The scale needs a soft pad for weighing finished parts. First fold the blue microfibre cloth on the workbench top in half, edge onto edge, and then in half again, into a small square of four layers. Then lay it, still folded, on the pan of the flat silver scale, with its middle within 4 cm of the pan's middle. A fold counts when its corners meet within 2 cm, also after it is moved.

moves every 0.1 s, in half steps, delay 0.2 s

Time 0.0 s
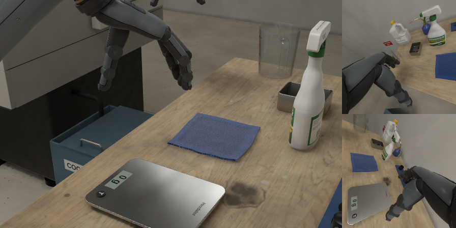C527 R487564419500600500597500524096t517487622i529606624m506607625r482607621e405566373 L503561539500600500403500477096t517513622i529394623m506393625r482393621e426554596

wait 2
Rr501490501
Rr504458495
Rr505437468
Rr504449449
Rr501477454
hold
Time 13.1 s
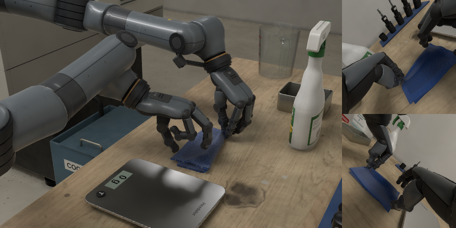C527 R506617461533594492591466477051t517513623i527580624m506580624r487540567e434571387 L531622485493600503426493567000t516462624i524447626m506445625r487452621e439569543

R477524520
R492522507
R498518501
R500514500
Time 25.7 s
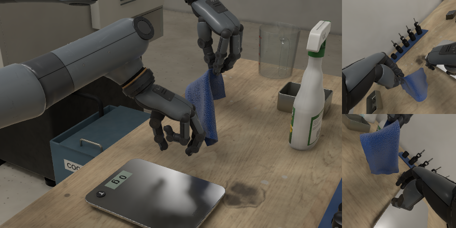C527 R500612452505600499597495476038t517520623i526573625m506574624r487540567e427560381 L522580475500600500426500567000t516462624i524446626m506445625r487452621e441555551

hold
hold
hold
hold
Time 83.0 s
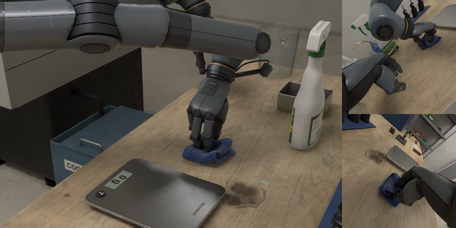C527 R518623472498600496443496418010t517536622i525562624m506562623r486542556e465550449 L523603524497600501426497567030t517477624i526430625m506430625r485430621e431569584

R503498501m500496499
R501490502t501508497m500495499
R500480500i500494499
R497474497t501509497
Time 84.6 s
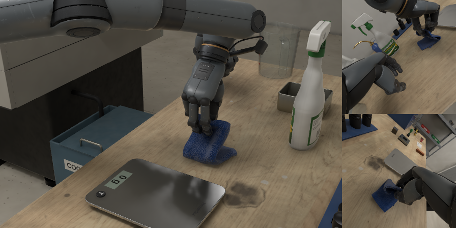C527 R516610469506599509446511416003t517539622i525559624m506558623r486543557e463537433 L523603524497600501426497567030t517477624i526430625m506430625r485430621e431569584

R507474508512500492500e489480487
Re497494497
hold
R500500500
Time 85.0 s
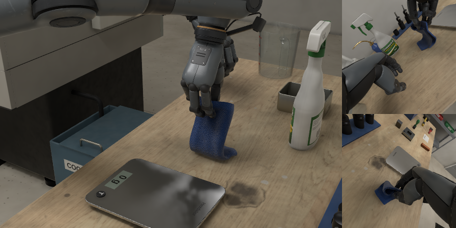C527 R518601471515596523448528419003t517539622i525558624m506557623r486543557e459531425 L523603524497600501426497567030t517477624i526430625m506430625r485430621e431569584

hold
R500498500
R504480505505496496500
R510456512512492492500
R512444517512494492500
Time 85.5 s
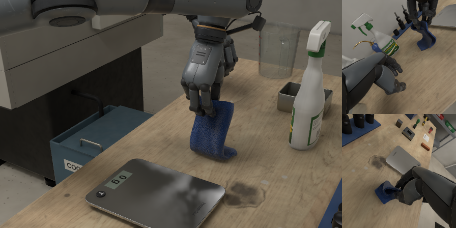C527 R518601471515596524448528419003t517539622i525558624m506557623r486543557e459531425 L523603524497600501426497567030t517477624i526430625m506430625r485430621e431569584

R513444521509494495500
R517452526506494498500m500495498
R518460532502492499500
R512476524500494500500
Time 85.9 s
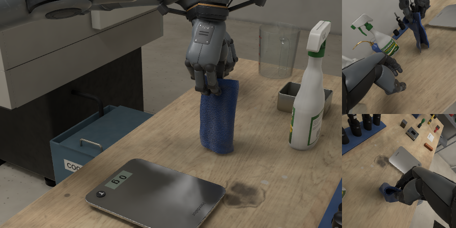C527 R522588476518593533455537419003t517539622i524558624m506557623r486543557e458527425 L523603524497600501426497567030t517477624i526430625m506430625r485430621e431569584

R504490511
hold
R499500498
hold
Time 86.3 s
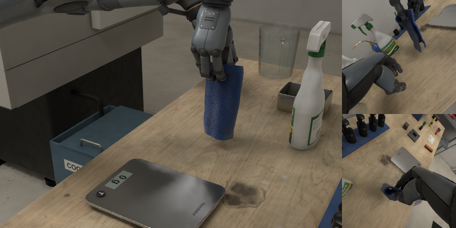C527 R523585480517593533457537418003t517539622i524558624m506557623r486543557e459527429 L523603524497600501426497567030t517477624i526430625m506430625r485430621e431569584

hold
hold
hold
hold
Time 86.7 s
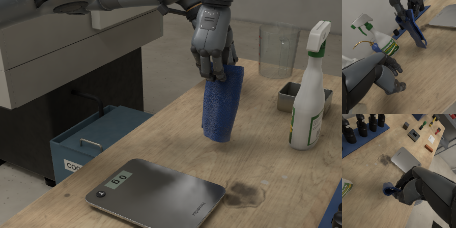C527 R523585479517593533457537418003t517539622i524558624m506557623r486543557e459527429 L523603524497600501426497567030t517477624i526430625m506430625r485430621e431569584

hold
hold
hold
hold
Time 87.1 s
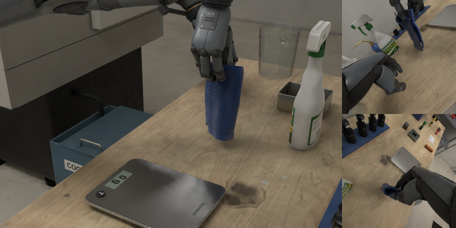C527 R523585479517593533457537418003t517539622i524558624m506557623r486543557e459527429 L523603524497600501426497567030t517477624i526430625m506430625r485430621e431569584

hold
hold
hold
hold
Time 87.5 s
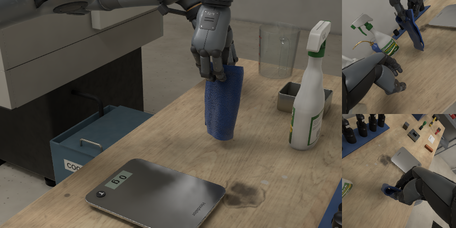C527 R523585479517593533457537418003t517539622i524558624m506557623r486543557e459527429 L523603524497600501426497567030t517477624i526430625m506430625r485430621e431569584

hold
hold
hold
hold
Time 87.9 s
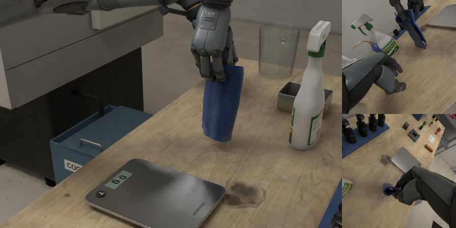C527 R523585479517593533457537418003t517539622i524558624m506557623r486543557e459527429 L523603524497600501426497567030t517477624i526430625m506430625r485430621e431569584

hold
hold
hold
hold
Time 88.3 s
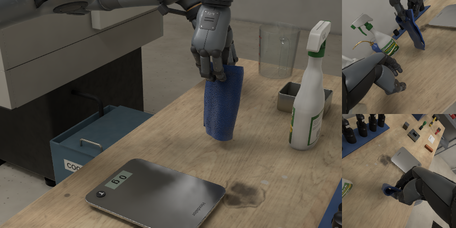C527 R523585479517593533457537418003t517539622i524558624m506557623r486543557e459527429 L523603524497600501426497567030t517477624i526430625m506430625r485430621e431569584

hold
hold
hold
hold
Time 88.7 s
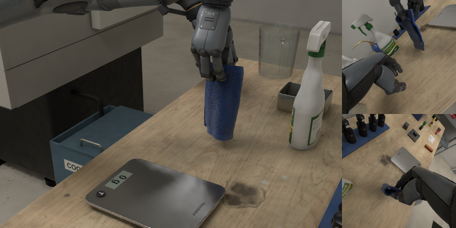C527 R523585479517593533457537418003t517539622i524558624m506557623r486543557e459527429 L523603524497600501426497567030t517477624i526430625m506430625r485430621e431569584

hold
hold
hold
hold
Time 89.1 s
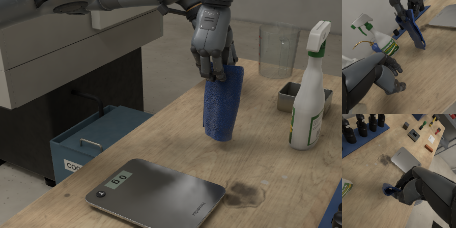C527 R523585479517593533457537418003t517539622i524558624m506557623r486543557e459527429 L523603524497600501426497567030t517477624i526430625m506430625r485430621e431569584

hold
hold
hold
hold
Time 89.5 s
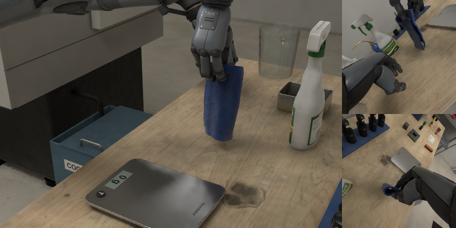C527 R523585479517593533457537418003t517539622i524558624m506557623r486543557e459527429 L523603524497600501426497567030t517477624i526430625m506430625r485430621e431569584

hold
hold
hold
hold
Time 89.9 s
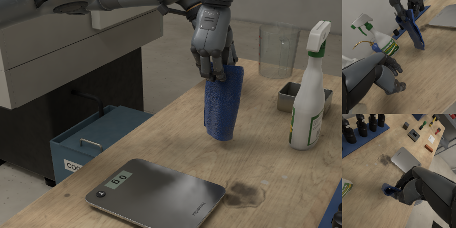C527 R523585479517593533457537418003t517539622i524558624m506557623r486543557e459527429 L523603524497600501426497567030t517477624i526430625m506430625r485430621e431569584

hold
hold
hold
hold
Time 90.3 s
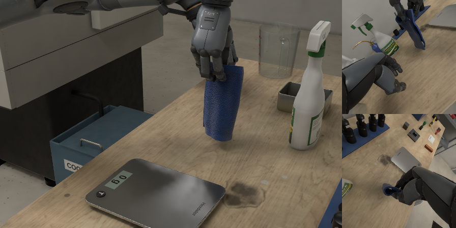C527 R523585479517593533457537418003t517539622i524558624m506557623r486543557e459527429 L523603524497600501426497567030t517477624i526430625m506430625r485430621e431569584

hold
hold
hold
hold
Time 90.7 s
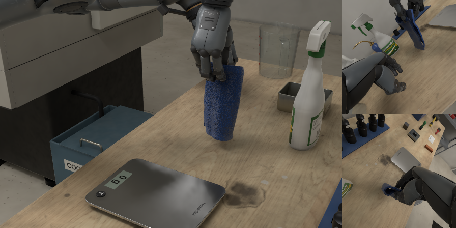C527 R523585479517593533457537418003t517539622i524558624m506557623r486543557e459527429 L523603524497600501426497567030t517477624i526430625m506430625r485430621e431569584

hold
hold
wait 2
R506500511503500497500
R512502524507500496500
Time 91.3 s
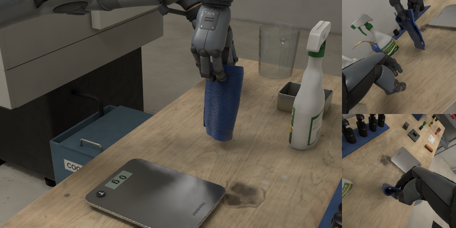C527 R523585479517593533457537418003t517539622i524558624m506557623r486543557e459527429 L523603524497600501426497567030t517477624i526430625m506430625r485430621e431569584

R515504533509500495500
R515508535507500496500
R514512531505500496500
R510516524505500496500
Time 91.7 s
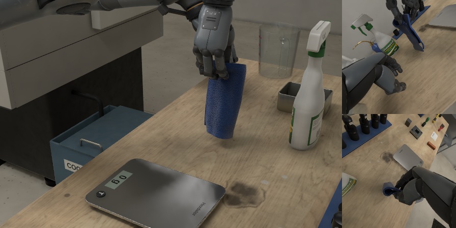C527 R525585484519591537458542420003t517539622i524558624m506557623r486543557e460528431 L523603524497600501426497567030t517477624i526430625m506430625r485430621e431569584

R503520510
R496526495
R489530478498500501500
R483534467497500503500
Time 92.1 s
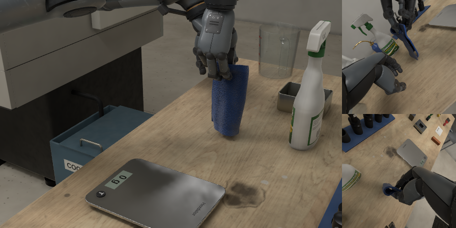C527 R528589489521589540458545421003t517539622i524558624m506557623r486543557e461530434 L523603524497600501426497567030t517477624i526430625m506430625r485430621e431569584

R479538460493500504500
R475540455489500506500
R474538452486500509500
R472536452484500509500
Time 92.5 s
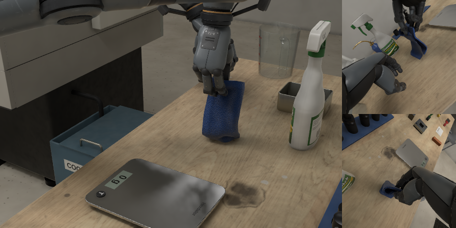C527 R524597483520591537458542420003t517539622i524558624m506557623r486543557e460532428 L523603524497600501426497567030t517477624i526430625m506430625r485430621e431569584

R472534452482500510500
R474532452480500510500
R478528457480500510500
R481524466484500509500
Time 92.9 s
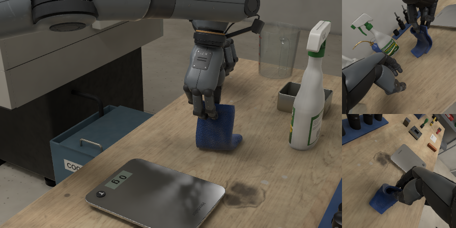C527 R518605472514595527455530416002t517539622i524558624m506557624r486543557e459533424 L523603524497600501426497567030t517477624i526430625m506430625r485430621e431569584

R484516476488500508500
R490512482489500506500
R495506491
hold
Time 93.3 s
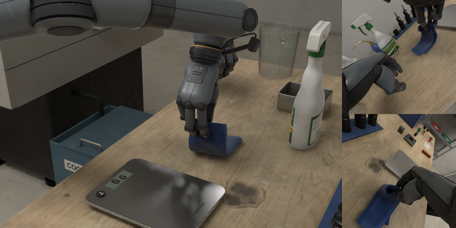C527 R514610463507599514454516413002t517539622i525558624m506558624r486543557e459534423 L523603524497600501426497567030t517477624i526430625m506430625r485430621e431569584

hold
hold
R496514487509494495500
R491530471517488493500
R487536464520486491500
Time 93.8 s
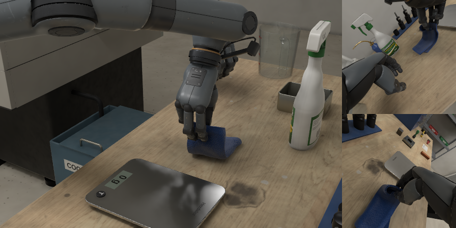C527 R513611462507599512454514412002t517539622i525558624m506558624r486543557e459534423 L523603524497600501426497567030t517477624i526430625m506430625r485430621e431569584

R488536468520486491500
R492532473517486493500e475500455
R493526479511486494500
R494518481506488498500
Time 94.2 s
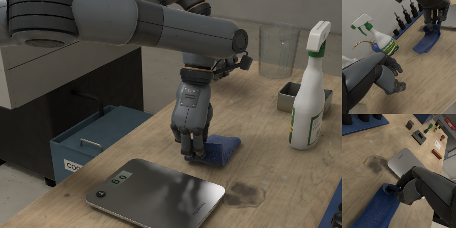C527 R511619455511595529465531411002t517539622i525558624m506557624r486543557e453535409 L523603524497600501426497567030t517477624i526430625m506430625r485430621e431569584

R495514483502490499500
R498506488
hold
R499502498
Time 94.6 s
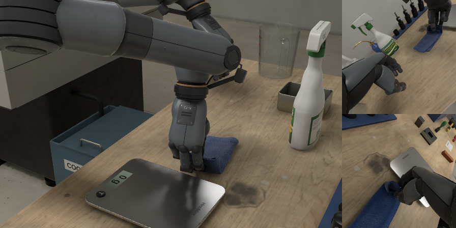C527 R510623452510594533473535410002t518539622i525558624m506557623r486543557e451535405 L523603524497600501426497567030t517477624i526430625m506430625r485430621e431569584

hold
hold
R501496496513498496500
R500490494529496491500
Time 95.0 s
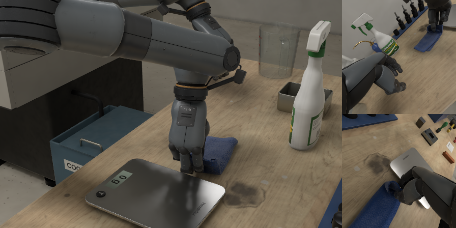C527 R510623452510594533473535410002t518539622i525558624m506556623r486543557e451535405 L523603524497600501426497567030t517477624i526430625m506430625r485430621e431569584

R502488493536496489500
R500488494537494491500t501511496m500495498
R500488492537492490500
R499488490537492490500t501509497i500495498m500496498
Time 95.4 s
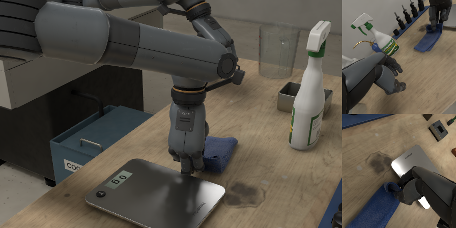C527 R511621451514586549477551417002t518539622i524558624m506557623r486543557e445536398 L523603524497600501426497567030t517477624i526430625m506430625r485430621e431569584

R497492484535490491500t500508498i500496499m500497499
R498494480535490491500t500506498i500497499m500498499
R495496478532490494500t500508498i500496499m500497499
R495498478528492495500t500507498
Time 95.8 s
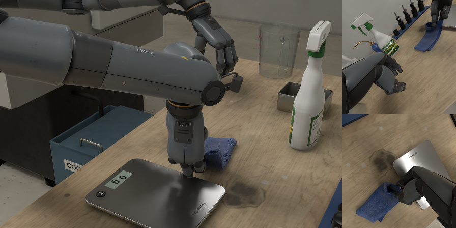C527 R510618450515567573487575435002t518539622i524558624m506557623r486543557e433538387 L523603524497600501426497567030t517477624i526430625m506430625r485430621e431569584

R498500486516496497500t500504499i500498500m500499500
R499500496506498498500m500498500
Ri500497499
Rt500505499
